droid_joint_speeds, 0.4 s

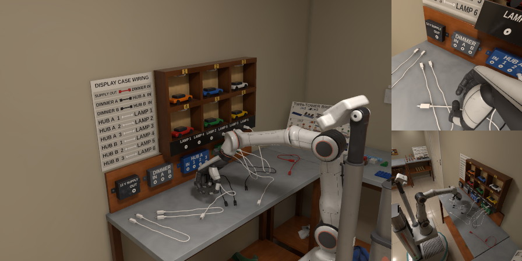R joints -9 1 103 2 58 -14, 579 184 59, -22 28 -93, 97 12 -19, 6, tips 24 47 154, 25 87 157, 9 61 105, -14 57 94, -30 55 84. Torso joints 290. Base. Camera -475 1135 835, 72 -62 -31, -66 -75 -4

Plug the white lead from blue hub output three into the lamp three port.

[0.11, -0.02, 0.30, 0.99, -0.02, -1.24, 0.96, 0.000, 0.000, 0.000, 0.000, 0.000, 0.000, 0.000, 0.000, 0.000, 0.000, 0.000, 0.000, 0.000, 0.000, 0.000, 0.000, 0.000, 0.000, 0.000]
